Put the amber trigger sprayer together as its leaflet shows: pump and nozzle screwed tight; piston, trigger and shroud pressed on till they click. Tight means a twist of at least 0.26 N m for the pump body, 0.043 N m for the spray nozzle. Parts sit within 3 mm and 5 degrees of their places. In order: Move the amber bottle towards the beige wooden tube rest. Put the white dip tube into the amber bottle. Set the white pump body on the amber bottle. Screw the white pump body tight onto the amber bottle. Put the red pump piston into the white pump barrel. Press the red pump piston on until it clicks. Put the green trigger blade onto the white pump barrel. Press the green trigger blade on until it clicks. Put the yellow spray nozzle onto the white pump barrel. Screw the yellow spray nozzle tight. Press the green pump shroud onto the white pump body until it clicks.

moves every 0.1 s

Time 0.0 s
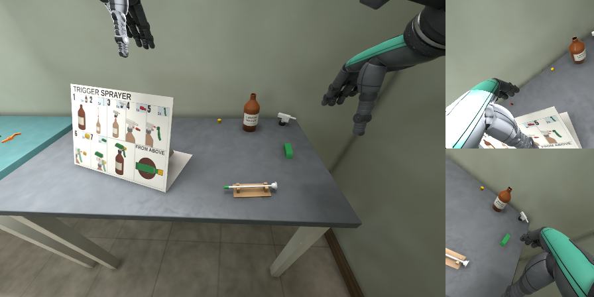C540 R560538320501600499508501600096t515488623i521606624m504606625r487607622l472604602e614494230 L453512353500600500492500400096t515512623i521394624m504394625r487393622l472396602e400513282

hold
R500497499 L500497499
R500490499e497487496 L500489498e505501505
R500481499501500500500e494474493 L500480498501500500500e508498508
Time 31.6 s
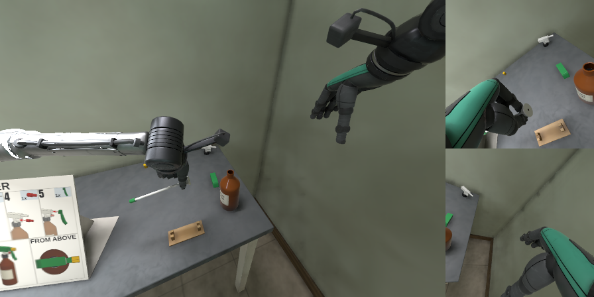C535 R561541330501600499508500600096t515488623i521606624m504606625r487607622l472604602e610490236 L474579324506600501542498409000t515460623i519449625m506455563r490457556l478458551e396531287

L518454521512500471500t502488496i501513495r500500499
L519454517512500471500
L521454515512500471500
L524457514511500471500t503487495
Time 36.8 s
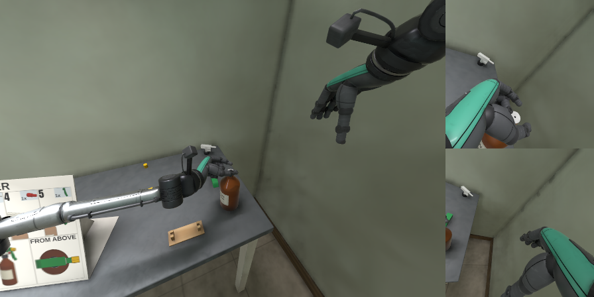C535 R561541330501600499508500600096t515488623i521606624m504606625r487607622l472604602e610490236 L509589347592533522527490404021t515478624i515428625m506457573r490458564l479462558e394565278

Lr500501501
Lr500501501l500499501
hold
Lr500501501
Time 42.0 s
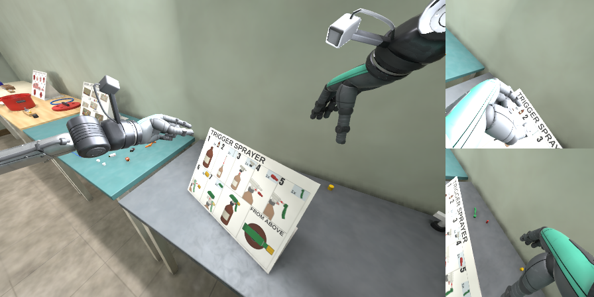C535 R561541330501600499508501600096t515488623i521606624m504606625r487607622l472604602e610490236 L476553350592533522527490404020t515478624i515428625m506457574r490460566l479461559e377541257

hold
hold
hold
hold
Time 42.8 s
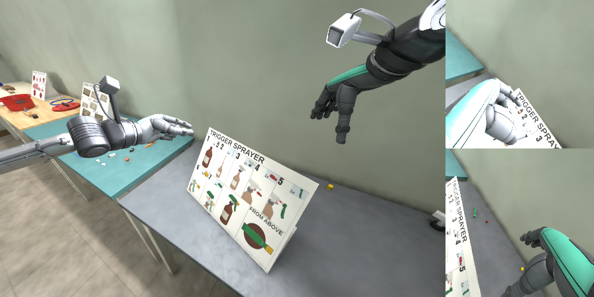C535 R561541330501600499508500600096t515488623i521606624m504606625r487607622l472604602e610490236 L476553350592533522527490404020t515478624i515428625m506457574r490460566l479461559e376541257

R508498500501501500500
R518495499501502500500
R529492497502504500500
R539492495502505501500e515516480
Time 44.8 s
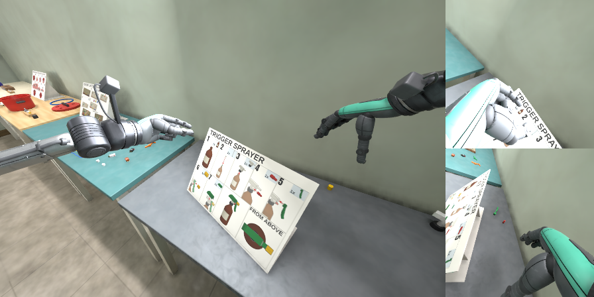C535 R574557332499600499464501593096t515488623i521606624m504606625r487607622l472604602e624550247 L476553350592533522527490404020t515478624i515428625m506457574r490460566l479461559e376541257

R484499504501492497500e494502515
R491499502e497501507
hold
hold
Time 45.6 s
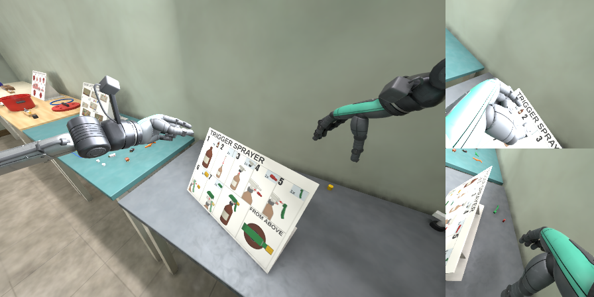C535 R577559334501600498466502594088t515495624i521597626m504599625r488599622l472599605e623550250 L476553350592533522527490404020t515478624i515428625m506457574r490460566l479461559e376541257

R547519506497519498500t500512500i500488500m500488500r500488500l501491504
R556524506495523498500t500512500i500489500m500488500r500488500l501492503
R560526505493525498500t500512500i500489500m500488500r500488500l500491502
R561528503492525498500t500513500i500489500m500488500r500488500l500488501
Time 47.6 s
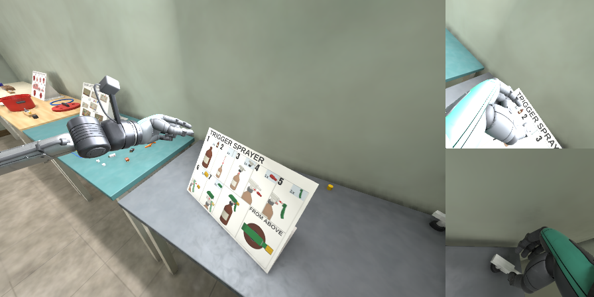C535 R693609319499600497589502545036t515521624i521572625m504572625r488573622l472575609e627551237 L476553350592533522527490404020t515478624i515428625m506457574r490460566l479461559e376541257

R508517499503502498500
R501510501
R499504501
hold
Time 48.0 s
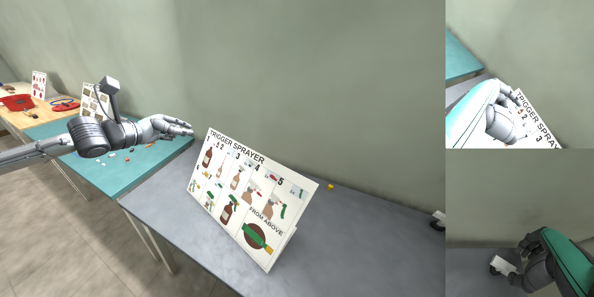C535 R694613319500600499589500545036t515521624i521572625m504572625r488573622l472575609e626552238 L476553350592533522527490404020t515478624i515428625m506457574r490460566l479461559e376541257

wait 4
R500499501
hold
hold
hold
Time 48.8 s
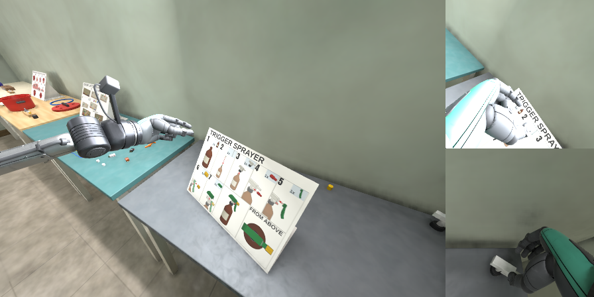C535 R694613320500600499589500545036t515521624i521572625m504572625r488573622l472575609e626552238 L476553350592533522527490404020t515478624i515428625m506457574r490460566l479461559e376541257

R499505500
R499511501
R499518501
R499521501
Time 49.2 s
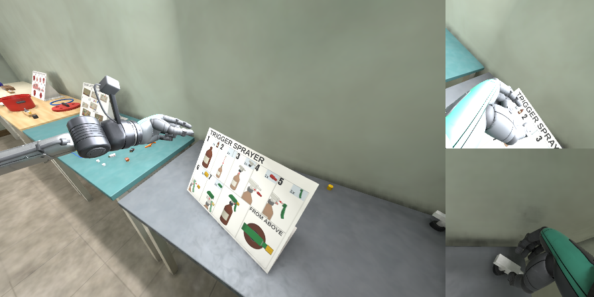C535 R694618320500600499589500545036t515521624i521572625m504572625r488573622l472575609e626554239 L476553350592533522527490404020t515478624i515428625m506457574r490460566l479461559e376541257

R499520501
R499517501
R500513500
R500509500
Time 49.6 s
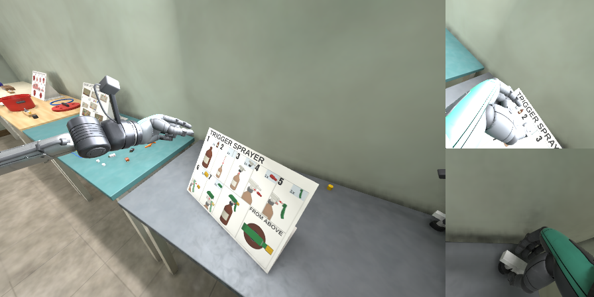C535 R693625320500600499589500545036t515521624i521572625m504572625r488573622l472575609e624557241 L476553350592533522527490404020t515478624i515428625m506457574r490460566l479461559e376541257

R500504500
R500501500
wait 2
Rt500503500i500497500m500498500r500497500l500497500
Rt500506500i500495500m500495500r500495500l500495500
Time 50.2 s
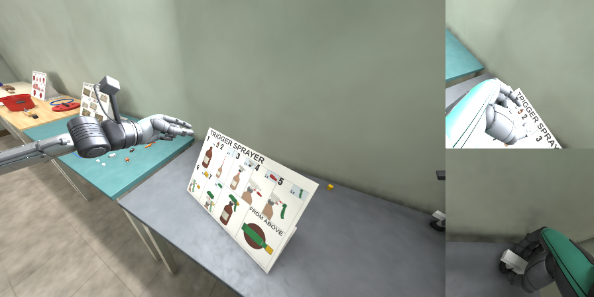C535 R693625320500600499589500545035t515522624i521571625m504571625r488572622l472574609e624558241 L476553350592533522527490404020t515478624i515428625m506457574r490460566l479461559e376541257

Ri500495500r500495500l500495500
Rt500505500i500495500m500495500r500495500l500495500
Rt500504500i500495500m500495500r500495500l500495500
Rt500504500i500494500m500495500r500495500l500495500
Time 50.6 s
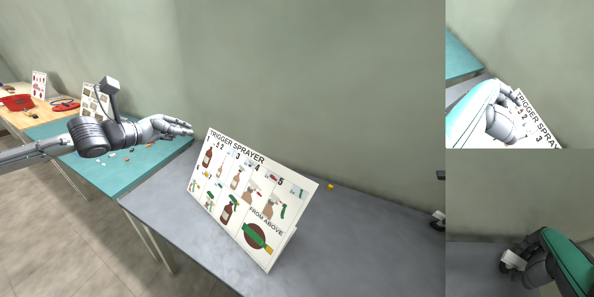C535 R693625320500600499589500545021t515528624i521565626m504565625r488565622l472567609e624558241 L476553350592533522527490404020t515478624i515428625m506457574r490460566l479461559e376541257

Rt500504500i500494500m500495500r500495500l500495500
Rt500504500i500494500m500495500r500495500l500495500
Rt500501500i500498500m500499500r500494500l500494500
Rt501515495i500492497m500498498r500495500l500495500
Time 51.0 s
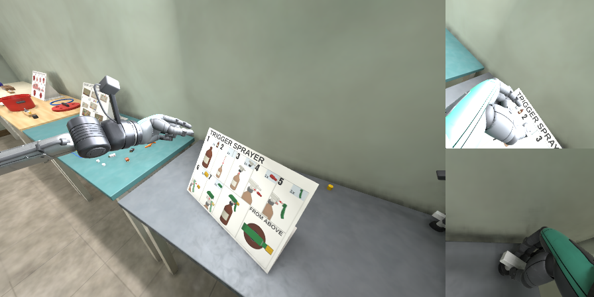C535 R693625320500600499589500545016t515529625i521560626m504561626r488560622l472561609e624558241 L476553350592533522527490404020t515478624i515428625m506457574r490460566l479461559e376541257

Rt503529488i499486494m500495497r500496499
Rt504538482i499480491m500491496r501494498
Rt503535483i499479491r501493497
Ri498477490m501490496l500499500
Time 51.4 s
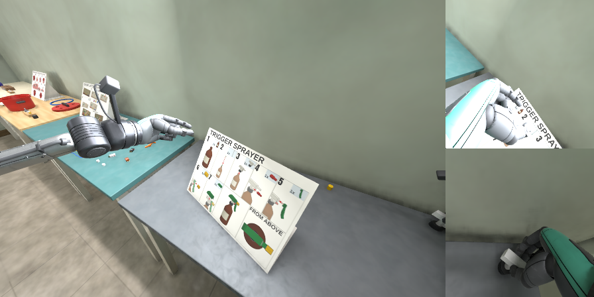C535 R693625320500600499589500545012t517533624i522561626m504560625r488558622l472558609e624558241 L476553350592533522527490404020t515478624i515428625m506457574r490460566l479461559e376541257

hold
Ri500476490r500496498
hold
R500498500t499534484i504475490m501492497
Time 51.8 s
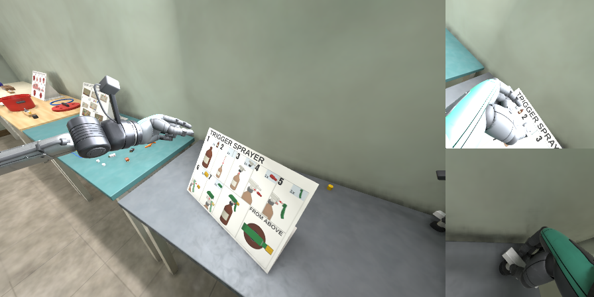C535 R693625320500600499589500545011t518534624i515562626m504559624r488554620l472557609e624558241 L476553350592533522527490404020t515478624i515428625m506457574r490460566l479461559e376541257

R499489500i504474489r501500500
R496478502500499500500i499475489r501498500
R483470507498495500500t499536483i494481492r501494498
R468468513496490501500
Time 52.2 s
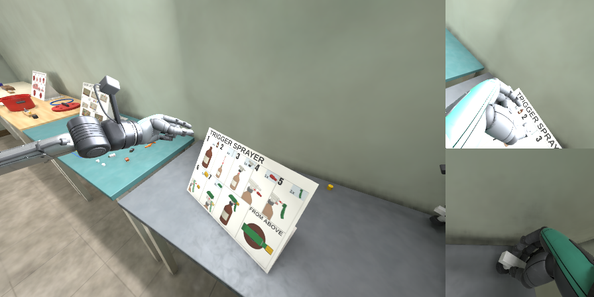C535 R690618321501600498588501547013t516531625i527557625m505559625r488560623l472557609e625555239 L476553350592533522527490404020t515478624i515428625m506457574r490460566l479461559e376541257

R453473519494485502500
R443479523493482503500t502537482m500492496
R438483523493479503500
R437484522495478504500
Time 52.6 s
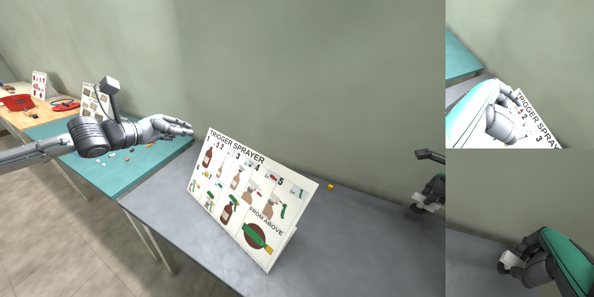C535 R669609330499599489575508566013t516532624i523559626m504560625r488559622l472557609e626552237 L476553350592533522527490404020t515478624i515428625m506457574r490460566l479461559e376541257

R437483520497477504500i497480491r501493497
R436483519498477505500e500497506
R435482517499476505500
R435482516500476504500
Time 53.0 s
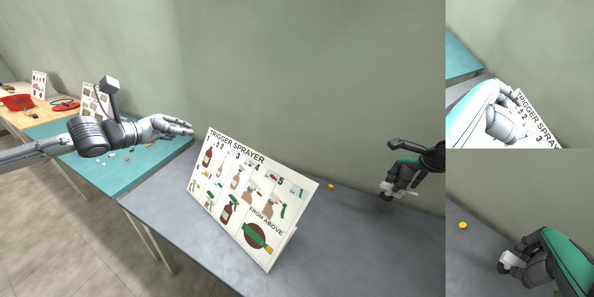C535 R643602337498599485549514586013t516531624i525559626m505560625r488560622l472557609e626550239 L476553350592533522527490404020t515478624i515428625m506457574r490460566l479461559e376541257

R434482513501475504500
R434482511503475504500
R434483508504475504500
R434483505504475503500
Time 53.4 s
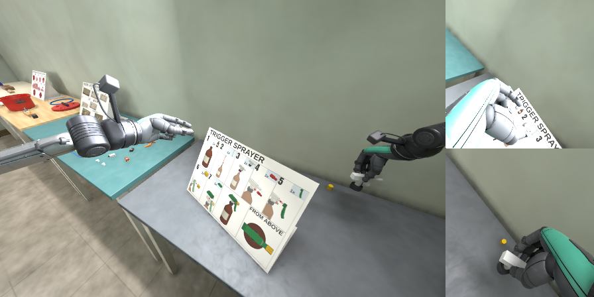C535 R617595342498599488517512598013t516531624i526559625m505560625r488560622l472557609e626551241 L476553350592533522527490404020t515478624i515428625m506457574r490460566l479461559e376541257

R433483504505475503500
R433483503505475502500
R436484501505477501500t503537482i494480490
R439485498505479501500
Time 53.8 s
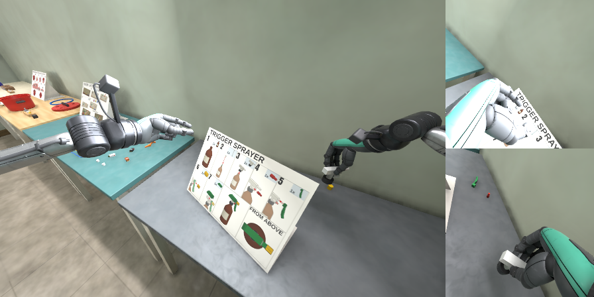C535 R590588344500600494482506598013t516532624i523559626m505560625r488559622l472557609e624555245 L476553350592533522527490404020t515478624i515428625m506457574r490460566l479461559e376541257

R448488497504482500500
R458490497503485500500
R470493498502490500500t501534484i504477491r500498499
R480496498502494500500
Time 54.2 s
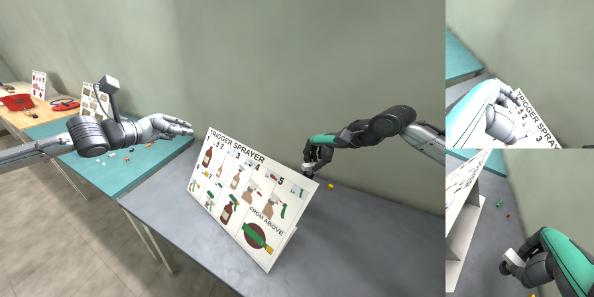C535 R572584343501600499462501592012t517533624i518562626m504559624r488556621l472557609e621557251 L476553350592533522527490404020t515478624i515428625m506457574r490460566l479461559e376541257

R490498499501497500500
hold
R500499500
hold
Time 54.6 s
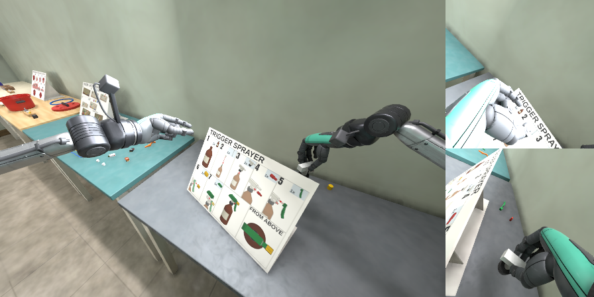C535 R569583343501600500459501591013t517532624i523561626m505560625r488558621l472557609e621558252 L476553350592533522527490404020t515478624i515428625m506457574r490460566l479461559e376541257

hold
B499498495
B498494486
B496489475
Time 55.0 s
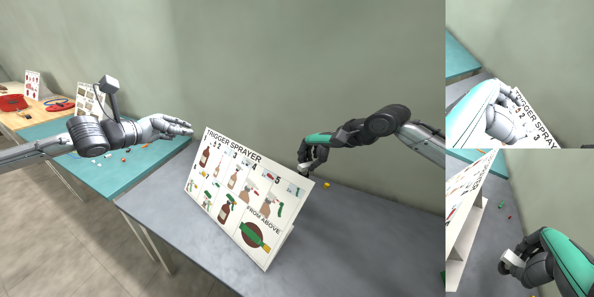C535 R570583343501600499459501591013t517532624i523561626m505560625r488558621l472557609e621558253 L476553350592533522527490404020t515478624i515428625m506457574r490460566l479461559e376541256

B494484464
B491479454
B490475445
B488472438
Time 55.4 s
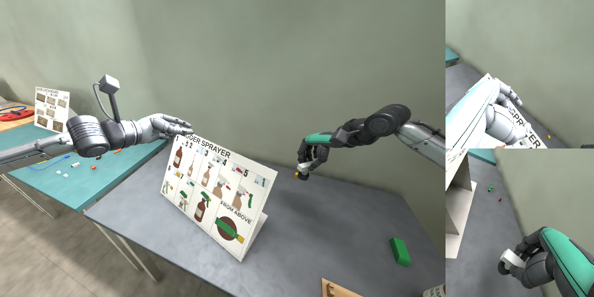C535 R569583343501600499459501591013t517532624i523561626m505560625r488558621l472557609e619558255 L476553350592533522527490404020t515478624i515428625m506457574r490460566l479461559e374541255

B487469431
B485467425
Rt500535483i497477489 B484465419
B483464416
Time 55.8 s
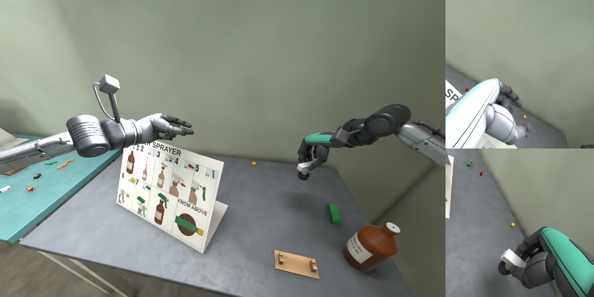C535 R569583343501600499459501591012t516533624i519561625m504560625r488558621l472557609e618558256 L476553350592533522527490404020t515478624i515428625m506457574r490460566l479461559e373541254

B484462415
Ri502477491 B484463415
B484463417
B484465419
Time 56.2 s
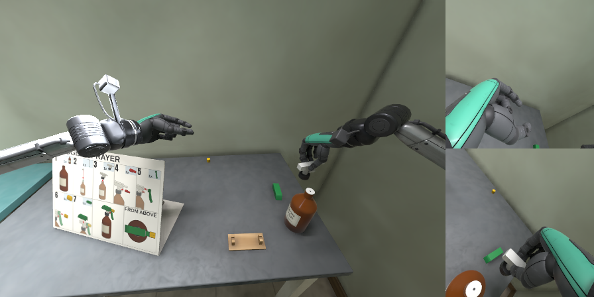C535 R569584343500600499459501591012t516533624i515561625m504559624r488556621l472557609e618558255 L476553350592533522527490404020t515478624i515428625m506457574r490460566l479461559e373541254

B485466424
B486469429
B488471436
Rt500534484i504476490r500498499 B489475443
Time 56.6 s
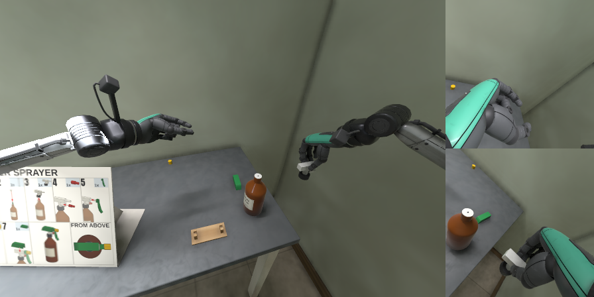C535 R569583343500600500459500591012t516533624i516561626m504559624r488556621l472557609e618558255 L476553350592533522527490404020t515478624i515428625m506457574r490460566l479461559e374541255

B491479452
B493483462
B496487473
B497492483
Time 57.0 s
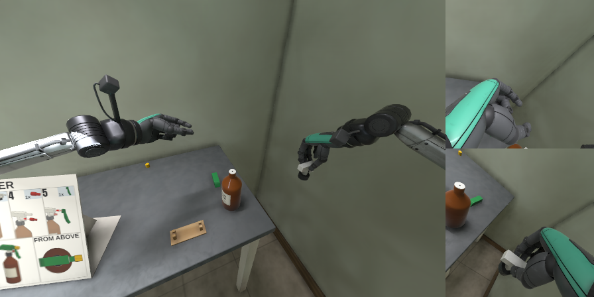C535 R569583343500600500459500591013t515532624i522560626m504560625r487559621l472557609e620558253 L476553350592533522527490404020t515478624i515428625m506457574r490460566l479461559e375541257

hold
hold
hold
hold
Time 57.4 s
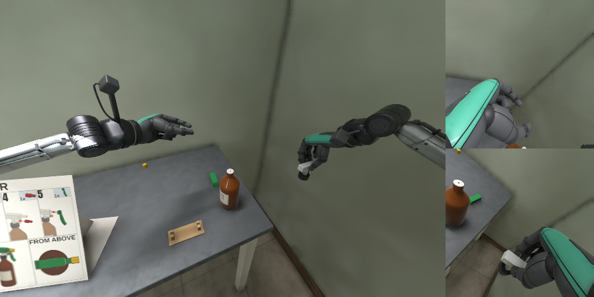C535 R569583343501600500459501591013t515532624i522560626m505560625r487559622l472557609e621558251 L476553350592533522527490404020t515478624i515428625m506457574r490460566l479461559e377541257

hold
hold
hold
hold
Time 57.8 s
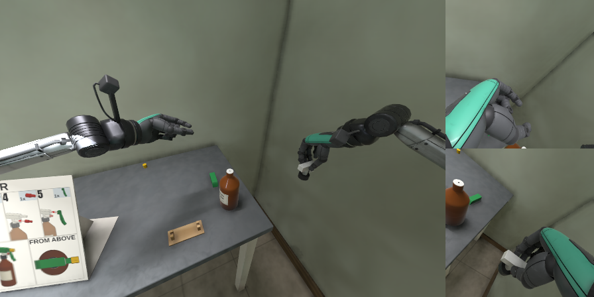C535 R569583343501600500459501591013t515532624i522560626m505560625r487559622l472557609e620558252 L476553350592533522527490404020t515478624i515428625m506457574r490460566l479461559e376541257

hold
Lt500502501i500498501m500500503
Lt500510502i501488502m499500514r500502507l501501503
Lt500522501i500477501m498483537r499495532l501503517
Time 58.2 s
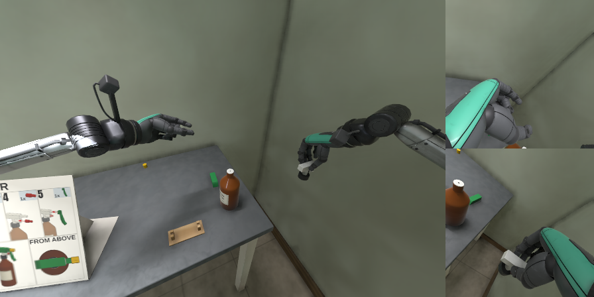C535 R569583343501600500459501591013t515532624i522560626m505560625r487559622l472557609e621558252 L476553350592533522527490404031t515484626i515419627m506458584r490462571l479462562e376541257

Lt500528499i503476499m498451546r497465553l498486541
Lt500524497i505481497m499442532r497442544l492452544
Li505489497m500463512r499446520l492438523
Rt503535484 Lm500481500r501471503l494455501
